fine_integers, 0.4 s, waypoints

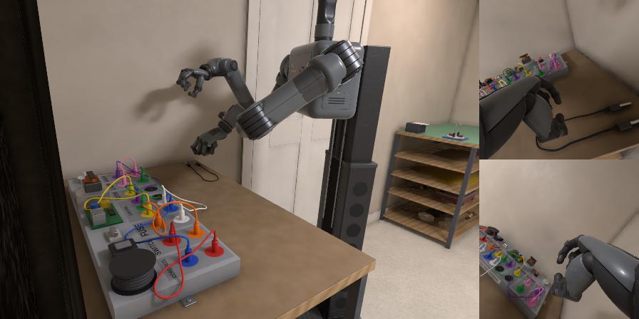R 530 -103 335, 38 40 -83, 61 57 55, 9, tips 17 29 108, 26 64 109, 6 44 75, -13 40 67. L 467 -125 83, 21 -21 -95, -84 -54 -7, 9, tips 18 -29 107, 26 -64 109, 6 -44 75, -13 -40 67. Base. Camera 498 1038 408, -15 -95 -28, -99 15 4
53008,-10278,33462,11158,26003,7976,877,1721,2871,10804,2553,6418,10887,560,4378,7501,-1311,4037,6680,46726,-12459,8266,26500,-14699,4462,882,1752,-2853,10747,2552,-6411,10878,560,-4359,7534,-1311,-4032,6672,0,0,0

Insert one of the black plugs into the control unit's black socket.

52979,-10302,33439,11158,26007,7978,987,1719,2876,10803,2517,6425,10950,560,4424,7509,-1305,4044,6681,47315,-23206,3528,26084,-11012,5027,959,1784,-2794,10756,2565,-6447,10868,560,-4351,7534,-1309,-4032,6662,-1,0,-2
